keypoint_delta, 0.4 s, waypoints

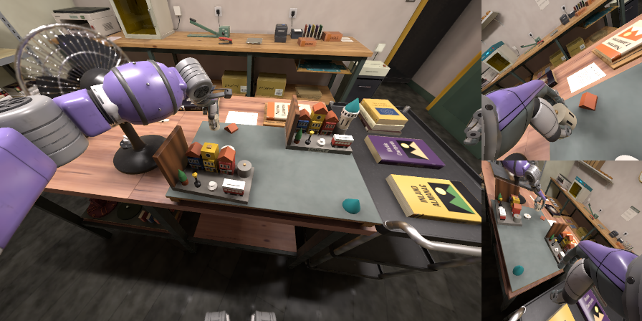R 430 185 190, 0 100 0, -48 0 88, 46, tips 15 16 124, 23 78 126, 7 77 125, -10 40 66. L -101 356 506, 0 100 1, 3 1 -100, 31, tips 15 -24 124, 25 -70 125, 7 -70 125, -10 -40 60. Base. Head 0 49. Camera 467, 0 75 66, 100 0 0

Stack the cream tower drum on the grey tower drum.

R500500500502501495498501503t500500500m500501500r500500500 L546452419489500514512501482t504461484i497521493m499521491r500499497 B500500500
